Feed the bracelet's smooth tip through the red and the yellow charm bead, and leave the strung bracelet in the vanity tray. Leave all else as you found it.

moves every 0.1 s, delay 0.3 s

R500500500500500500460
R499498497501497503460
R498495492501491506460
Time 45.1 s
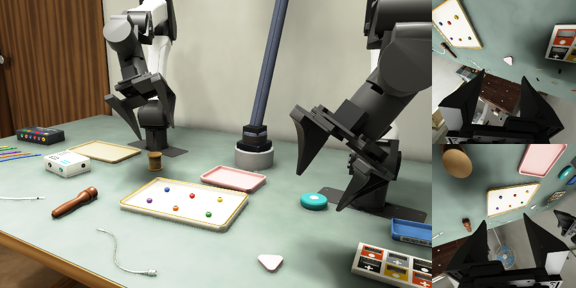C517 R464549433531580449594465502075 L535549362440580499553538424075

R495494480502483511471
R493496466502476515500
R491501454502472516500
R490508449502470516500
R489513446503469515500
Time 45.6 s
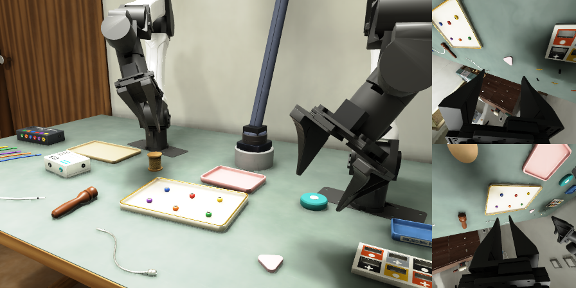C517 R463548425530585457595477520020 L535549362440580499553538424075

R489517446504469514500
R489520445504469512500
R488524448504470511500
R489527450504471510500
R490530455504473508500
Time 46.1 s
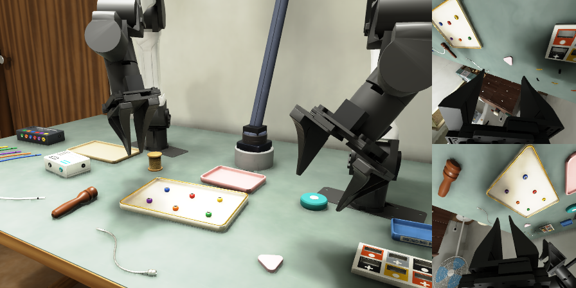C517 R458553399526593474577496564020 L535549362440580499553538424075

R491530464504479506500
R492528474503486504500
R494525485502492502500
R497522493
R497518497
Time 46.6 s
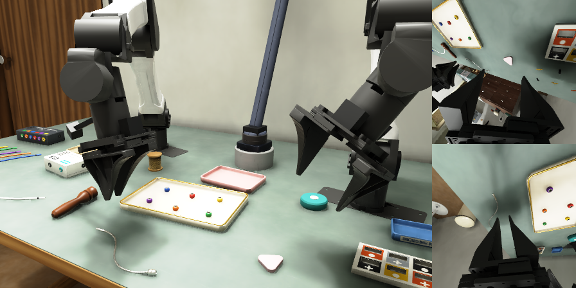C517 R453564379523597488548500588020 L535549362440580499553538424075

R497512498501500501500
hold
hold
R498505499
R499502499500500501500
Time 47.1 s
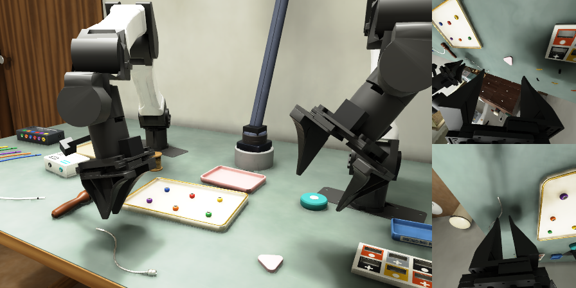C517 R453569377523597489545500589020 L535549362440580499553538424075

R498501499500500500500
R498501499
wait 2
R495506500501499503500
R493512500503498504500
R491517500504497505500
R494520500504496504500
R494518499
R496514497501498502500
R498511497
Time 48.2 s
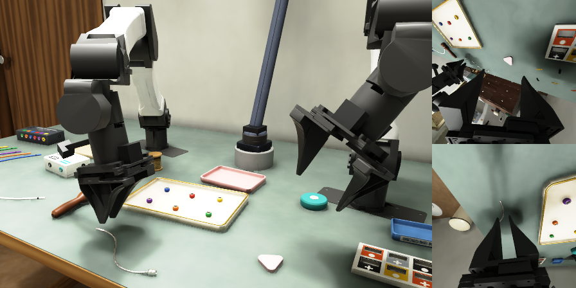C517 R451571377520598491543500590020 L535549362440580499553538424075

R497509497500499501500
hold
hold
hold
hold
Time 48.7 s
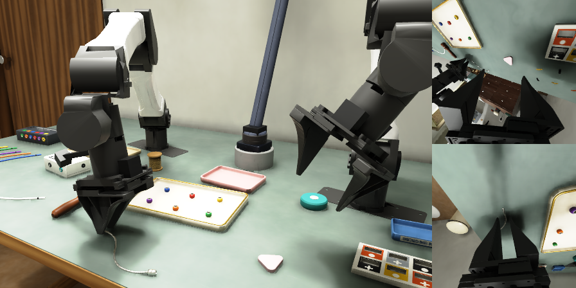C517 R450575377518598493541499591020 L535549362440580499553538424075

R499506500
R500505501501499500500
hold
R500505501
hold
hold
R500502501500500500500
R500500501499500500500
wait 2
R500498501499500500497
hold
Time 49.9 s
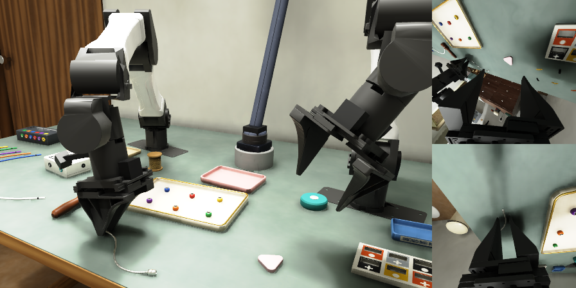C517 R450575377518598493541499591020 L535549362440580499553538424075

hold
R500499501500500500496
hold
R500498501
R500498501499500500497
hold
R500498501500500500497
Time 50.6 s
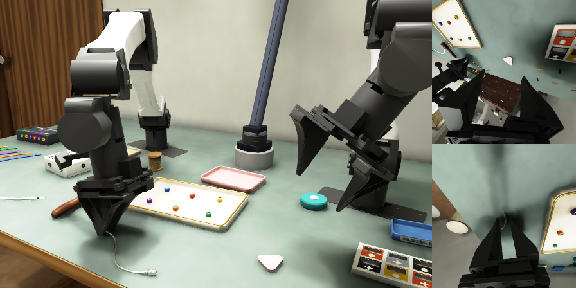C517 R450576377518598492541499591016 L535549362440580499553538424075

hold
R499498500500500500497
hold
R500498499499500500497
hold
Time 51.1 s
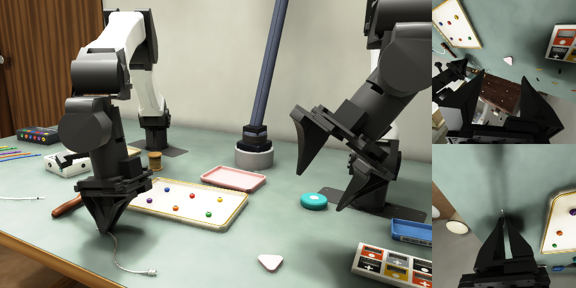C517 R451576377518598492541499591010 L535549362440580499553538424075

R500505501
hold
R498507502502500501500
hold
hold
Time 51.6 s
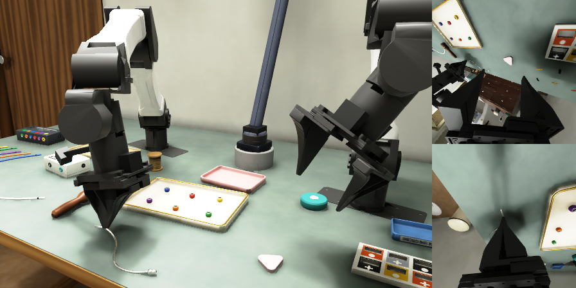C517 R451574376518598491541501591000 L535549362440580499553538424075

hold
R500509502502500500500
R500511502503500500500
R499512502
R499510502503500500516
R501508502
R501508502
hold
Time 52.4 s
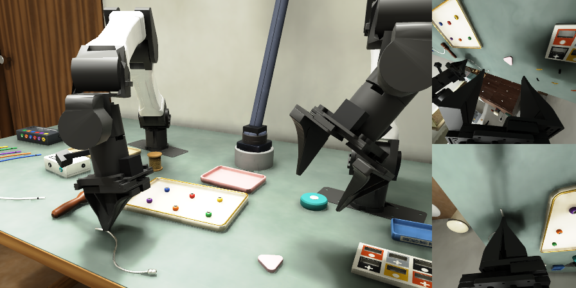C517 R450575377519598492541500591000 L535549362440580499553538424075

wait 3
R500506503502500500500
R500504503
hold
hold
R503502501501500499500
R504500500500500497484
R503500500
R504500500
hold
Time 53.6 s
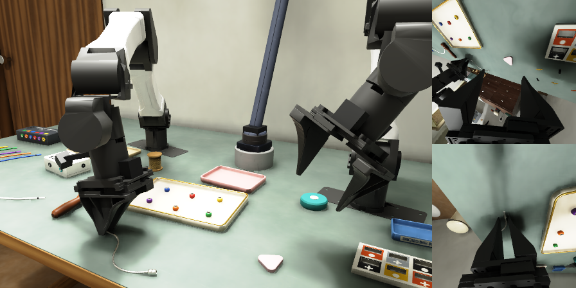C517 R451575376519598492541500591016 L535549362440580499553538424075

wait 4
R505490499499506497500
R507482498500514495500
R508482499504528492500
R510487499508541489500 L500500500500501500460
R509494500512550487500 L497497503499505497460
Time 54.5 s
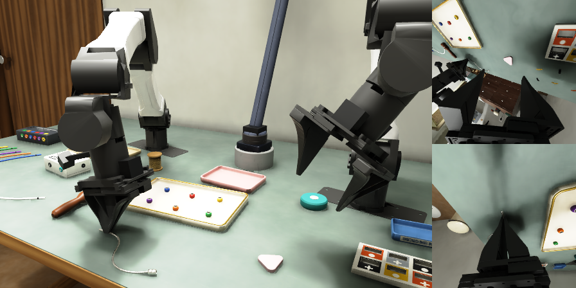C517 R452574377521597491548497587002 L535549362440580499553538424075

R509498502516553485500 L492495507498511494460
R509501502519555484500 L481495515496518492473
R509502502520555483500 L471498523494522491500
R509497500519554484500 L464502532493524491500
R509495501520553483500 L461505535492524492500
